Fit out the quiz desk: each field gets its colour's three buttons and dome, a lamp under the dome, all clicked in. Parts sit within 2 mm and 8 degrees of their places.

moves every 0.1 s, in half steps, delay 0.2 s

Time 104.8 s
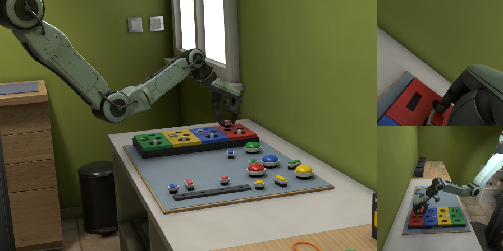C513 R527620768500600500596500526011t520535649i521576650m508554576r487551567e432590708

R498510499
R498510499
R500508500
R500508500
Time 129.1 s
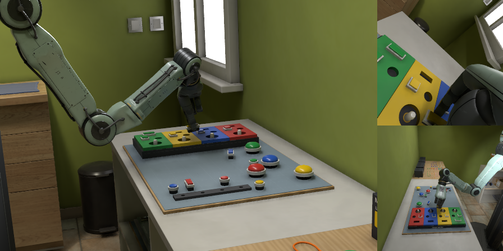C513 R493616746517599503486500599007t519537649i521572650m509554576r486551567e424601686

R450506583
R460512568
R477518539502500501500
R489520516
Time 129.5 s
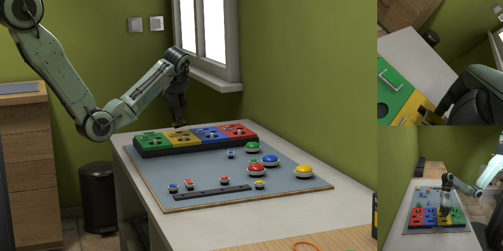C513 R482617765518598504474501597007t519537649i521572650m509554576r486551567e421601694

R497514503
Rt503513496
hold
hold
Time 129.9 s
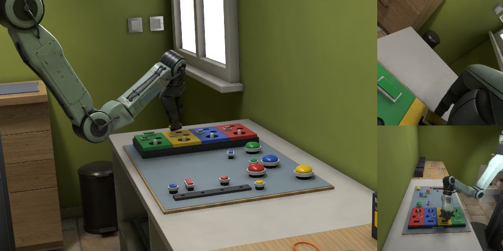C513 R479620769517598504474500597007t519537649i521572650m509554576r486551567e419602696

R502504499500506500500
R502510499500510500500
R501512498
R500512500500502500500
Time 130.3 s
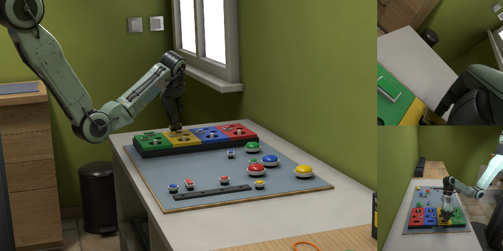C513 R480621769517598504477500597007t520537648i521572650m509554576r486551567e418602695

R502508501498502506500
R504506501498500514500
R508504502496500522500
R508504502495500526500
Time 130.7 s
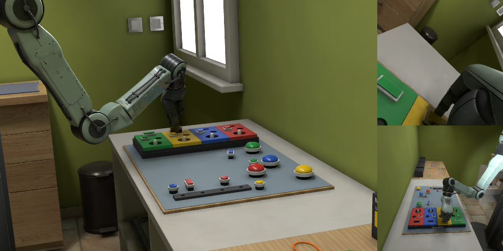C513 R480623769514599503479500598007t520537648i521572650m509554576r486551567e418602695

R506500502496500515500
R502500501498500506500
hold
hold
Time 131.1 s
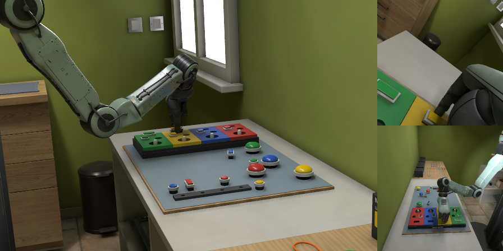C513 R481624769500600500479500598007t520537648i521572650m509554576r486551567e424598698

Rt501510498i501490497
Rt500503499i500497499
Rt500499500i500501500
hold
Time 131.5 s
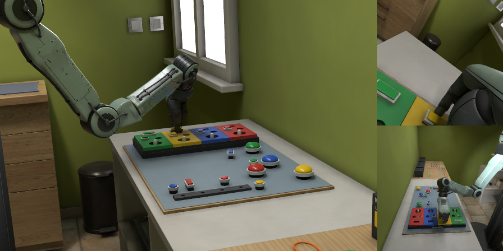C513 R481624769500600500479500598007t520537649i521572650m509554576r486551567e424598698

Ri500501500
Rt501499500i500501500
Rt501497500i500503500
Rt500494500i499506500m500499503r500499503
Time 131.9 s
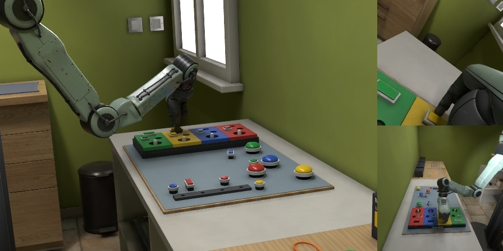C513 R481624769500600500479500598010t519535649i521574650m509554576r486551567e424598698

Rt500496500m500499504r500499506
Rt499499500m499499509r501499506
Rt500502500m499500506r501499507
R500490500m500501505r500499506
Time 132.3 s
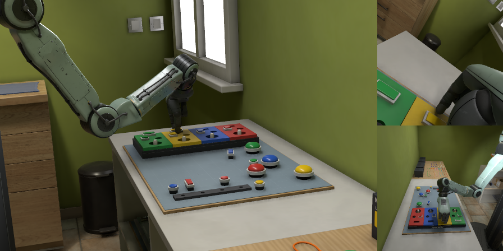C513 R481624769500600500479500598017t520530649i520580650m509553580r486550572e424598698

R501480496t500501500m500500503r500499505
R504480487m500500503
R507486475m500500502
R511492470m500500502
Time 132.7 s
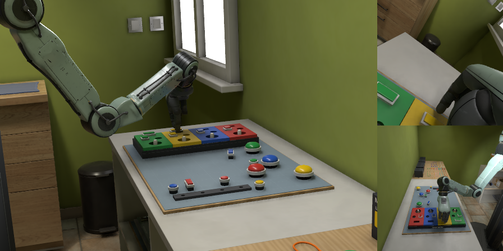C513 R481622768500600500479500598016t520532649i520580650m508553587r486549579e425598698

R511498470
R505506481
R502514494m500500501
R499522502
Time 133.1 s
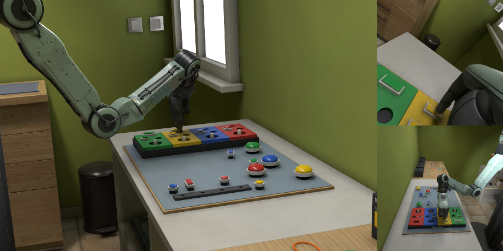C513 R483620762500600500479500598016t520532649i520580650m508553589r487549580e426598696

R501530502
R502538501
R502544501i499504501
R501544498i499505501
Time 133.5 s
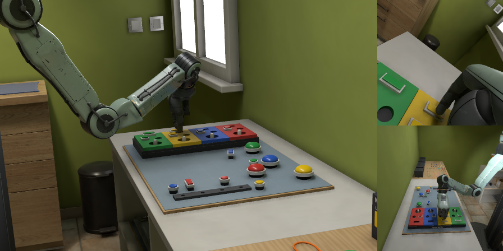C513 R483622763501600502478498598014t520532649i521577649m508553590r487549580e425598695

R501542496i499507502
R502526494i499509503
R500510492i498510503
R499498496i498509503
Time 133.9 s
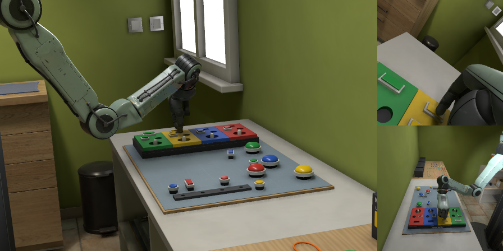C513 R483622763500600503478497598013t520532649i521576648m508553590r487549580e425599695

R499488498i498508502
R500488500
Ri500498499
Ri501495499
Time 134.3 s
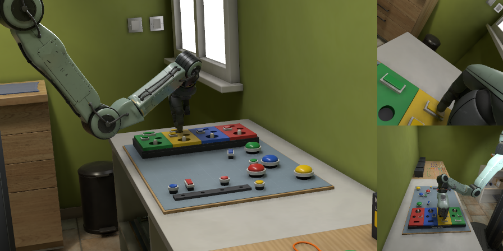C513 R483620762500600501479499598018t520532649i519586651m508553590r487549580e426599695

hold
Rt500498500i500500499
R504492495t500494500i499504499
R513484485t500491500i499508500
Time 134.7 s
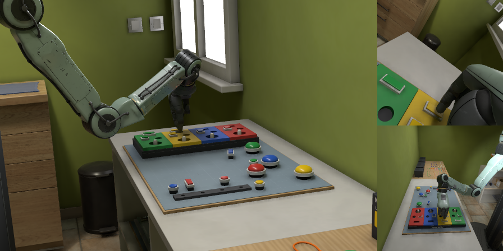C513 R483620762500600500479500598016t520532649i520582650m508553590r487549580e426598695

R532484467500502500500t500490500i499510500
R550490448500506500500t500489500i500511500
R562496434500510500500t500489500i500510500
R566500429500514500500t500489500i500510500
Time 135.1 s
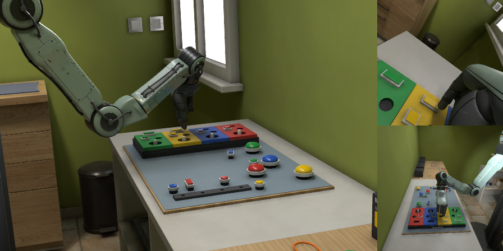C513 R488617757500600500480500598031t519522649i519591650m508553590r487549580e428597694

R568500428500516500500i500507500
R568500428500518500500t500496500
R568500428500518500500
R568500428498518499500
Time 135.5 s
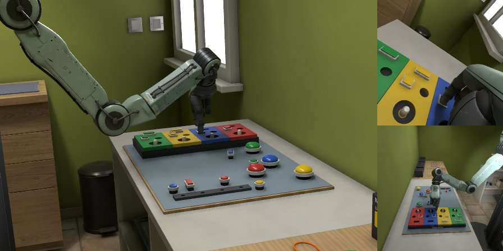C513 R503617741500600501491499600049t519510649i519603650m508553590r487549580e435595688

R568502428498516499500
R565506431500512500500
R554516442501510498500
R541526457499506498500
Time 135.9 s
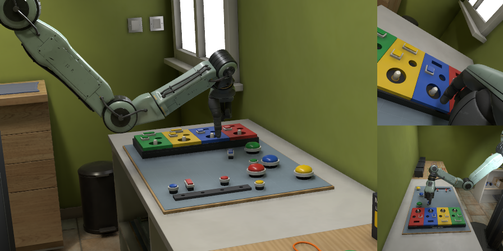C513 R518617725499600500503500600050t519509649i519603650m508553590r487549580e442591681

R522528475
R509520490
R502512499
hold
